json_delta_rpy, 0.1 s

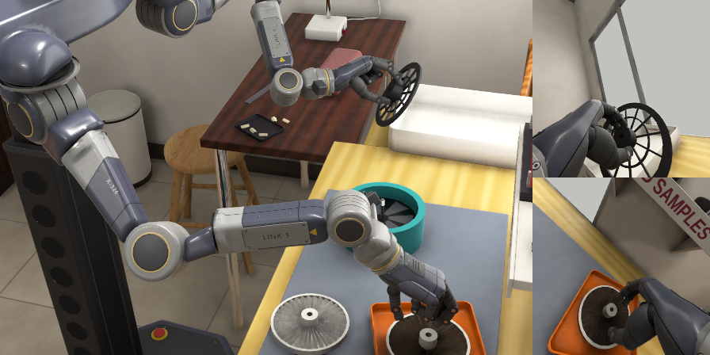R 697 -160 88, 1 0 -100, 98 20 1, 47, tips 15 16 124, 24 78 126, 6 77 125, -10 41 60, -21 40 54. L 516 395 196, 78 24 -58, -34 -61 -72, 32, tips 14 -22 124, 24 -68 125, 6 -69 125, -10 -43 56, -22 -42 51. Base. Camera 818 -1031 972, -33 75 -57, 93 36 -6

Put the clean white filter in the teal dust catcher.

{"right": {"position": {"x": -21.6, "y": -1.6, "z": 0.9}, "grip": 0.52, "little": {"little_x": -0.5, "little_y": 0.9, "little_z": -1.0}}, "left": {"grip": 0.18}}
